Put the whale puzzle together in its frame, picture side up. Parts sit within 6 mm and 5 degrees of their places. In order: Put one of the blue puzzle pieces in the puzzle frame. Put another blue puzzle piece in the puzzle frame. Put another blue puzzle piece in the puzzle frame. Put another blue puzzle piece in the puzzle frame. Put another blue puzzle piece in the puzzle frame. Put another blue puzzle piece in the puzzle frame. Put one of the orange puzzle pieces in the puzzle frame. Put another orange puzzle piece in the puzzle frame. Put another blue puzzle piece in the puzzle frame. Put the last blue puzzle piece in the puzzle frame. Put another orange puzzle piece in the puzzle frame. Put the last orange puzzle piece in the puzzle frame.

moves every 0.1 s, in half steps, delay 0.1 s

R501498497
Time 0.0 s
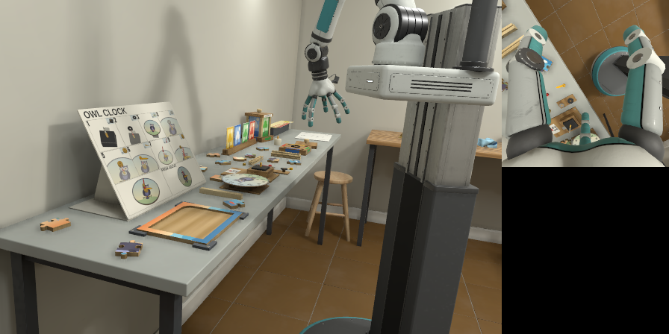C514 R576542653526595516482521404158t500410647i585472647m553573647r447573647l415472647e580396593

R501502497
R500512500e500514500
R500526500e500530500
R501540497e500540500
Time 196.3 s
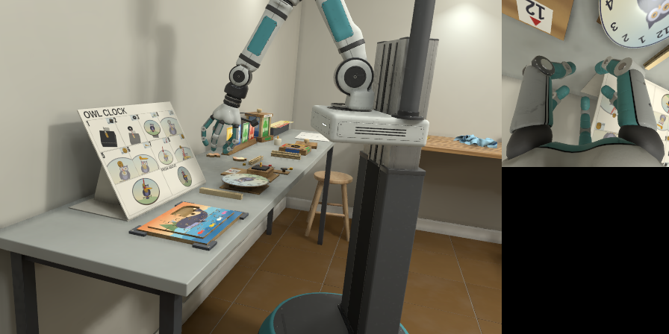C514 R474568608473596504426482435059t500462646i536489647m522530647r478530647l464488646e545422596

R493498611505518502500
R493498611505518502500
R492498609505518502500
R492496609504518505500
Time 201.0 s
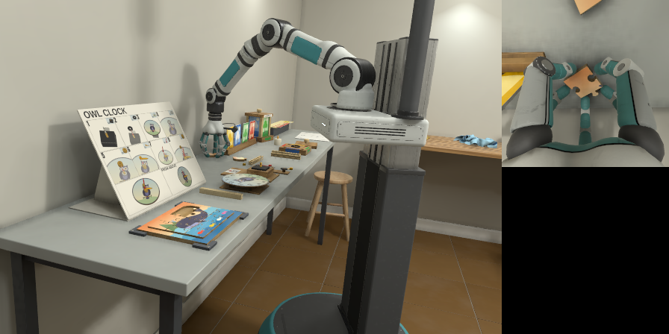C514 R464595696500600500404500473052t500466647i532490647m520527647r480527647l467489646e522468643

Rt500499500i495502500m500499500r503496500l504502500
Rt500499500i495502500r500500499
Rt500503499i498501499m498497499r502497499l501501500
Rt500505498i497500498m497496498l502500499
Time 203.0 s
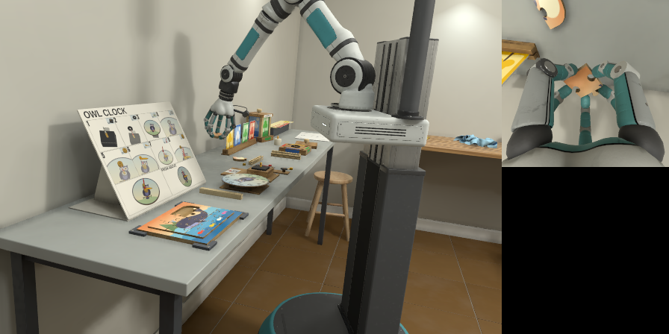C514 R469568667477596516411486456049t500466647i529491646m519526646r481526647l469490646e539431619

R513498393509462505500
R513498393504462500500
R510498392503462497500
R510500392503462497500
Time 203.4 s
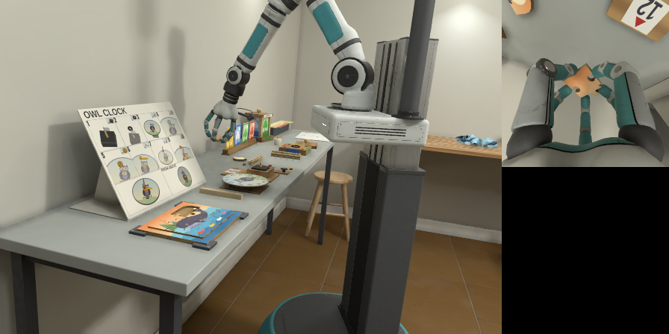C514 R471568643472595514428488432049t500466647i529491646m519526646r481526647l469490646e543426608

R510500392503462497500
R510498392502462495500
R510498392502462495500
R509500393502462495500
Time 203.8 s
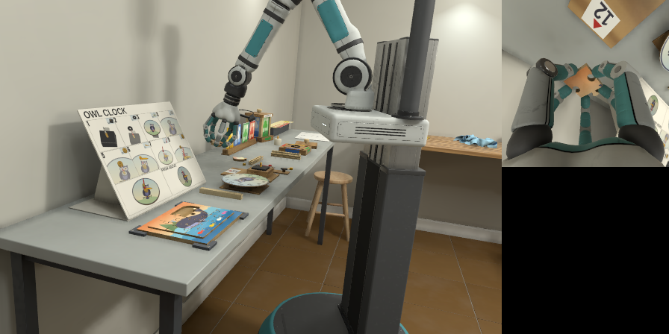C514 R473568620472596509450493414049t500466647i529491646m519526646r481526647l469490646e545423599

R509500393502460495500
R505498395501460497500
R502498394500462500500
R497500392500462500500
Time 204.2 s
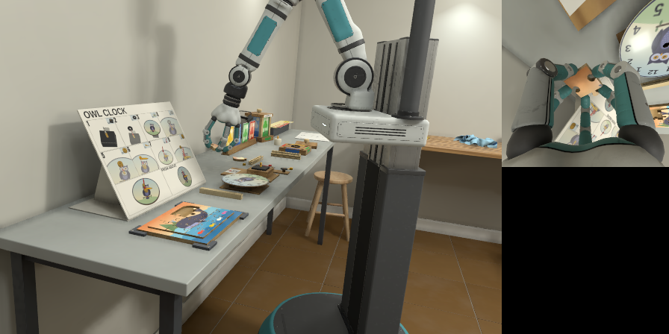C514 R474568596472596502476495403049t500466647i529491646m519526646r481526647l469490646e546422591

R493500393502462499500
R489498393503462501500
R487498394501460502500
R485498395502460504500
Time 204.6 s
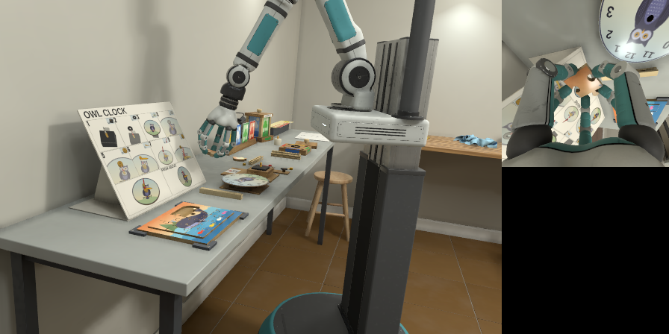C514 R472568570472596496509498400049t500466647i529491646m519526646r481526647l469490646e544422583

R485496395502462504500
R485496395501462506500
R485496395501462506500
R485498395502462505500
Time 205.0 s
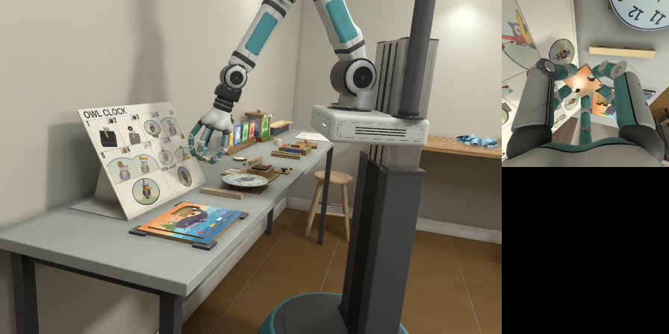C514 R468568549471595490534501406049t500466647i529491646m519526646r481526647l469490646e542425574

R485498395503462501500
R485498395505462496500
R485500395509462491500
R486510397513462485500
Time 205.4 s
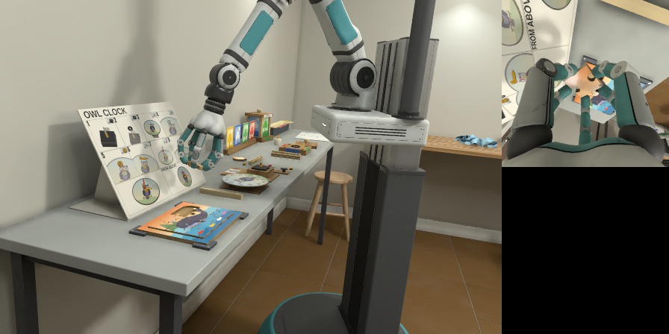C514 R465569523478597489562505422049t500466647i529491646m519526646r481526647l469490646e538430564

R484522397515462480500
R485538408517462479500
R489552428515460480500
R493560450512460483500
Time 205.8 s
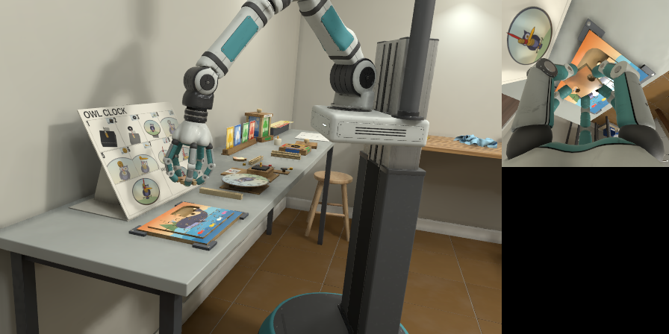C514 R462577506494600496580502441049t500466647i529491646m519526646r481526647l469490646e527444551

R495558469508462490500
R499548483505466496500
R501534493500472500500
R502522499498480501500
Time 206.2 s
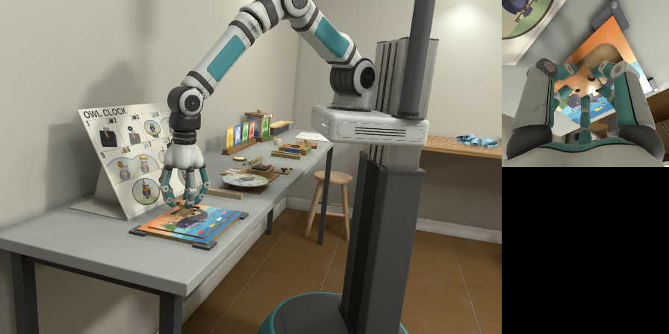C514 R461588501500600500593500463049t500466647i529491646m519526646r481526647l469490646e522455545

R501514502
R501506502
R501502502
hold
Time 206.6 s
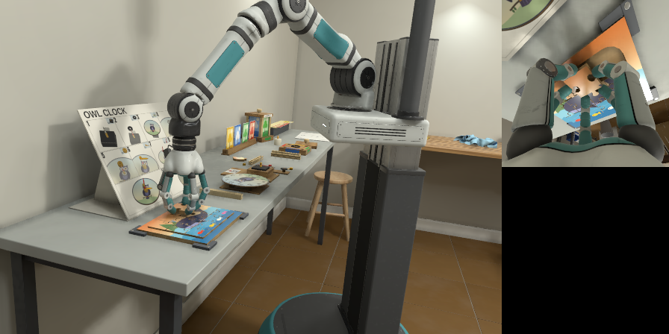C514 R461590501500600500594500467049t500466647i529491646m519526646r481526647l469490646e521456544

hold
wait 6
R502498505
hold
hold
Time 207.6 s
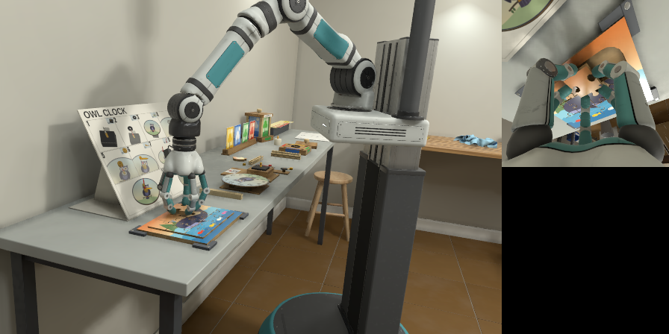C514 R461590501500600500594500467049t500466647i529491646m519526646r481526647l469490646e521456544

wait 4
R503500501
R503502501500502500500
R503502501
R502502504
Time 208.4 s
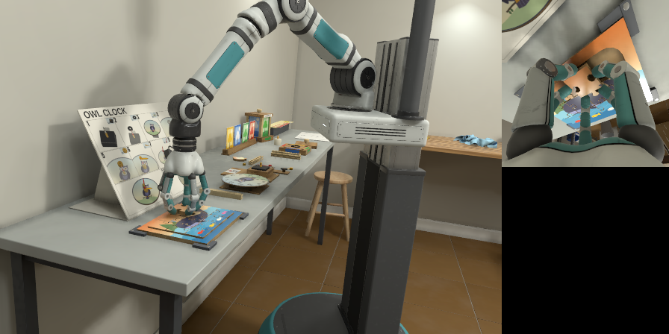C514 R461591501500600500594500466049t500466647i529491646m519526646r481526647l469490646e521457544

hold
hold
R503498501
hold
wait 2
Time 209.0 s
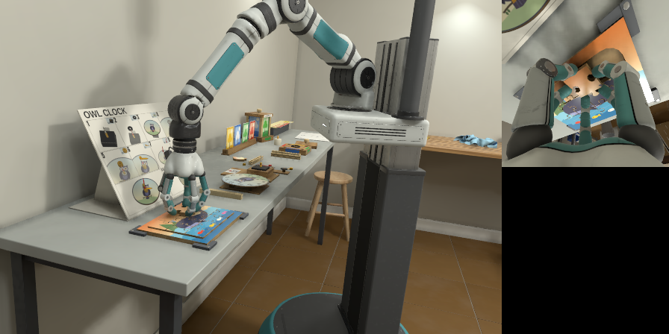C514 R462591501500600500594500466052t500465647i530491647m520527647r480527647l468490647e521457544

hold
Rt500499500i501500500m501501500r499501500l499500500
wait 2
Rt500499500i501499500m501501500r499501500l499499500
hold
Rt500499500
Ri501500500r499501500l499500500
Rt500499500i501500500m500501500l499500500
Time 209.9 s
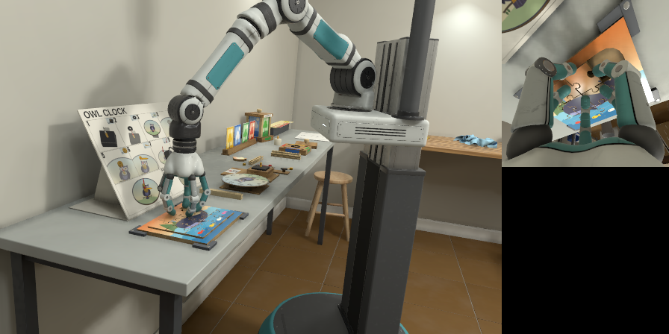C514 R462591501500600500594500466055t500463647i531490647m520528647r479529647l466489647e521457544

Rl498500500
Ri501499500r499501500
Rt500499500
Ri501499500m501501500
R501496502500502500500t500500499i503499500m501502500
R502480504498518501500t500500499i504499500m502502500r499501500l499500500
R503460507497536503500
R506438519494554507500
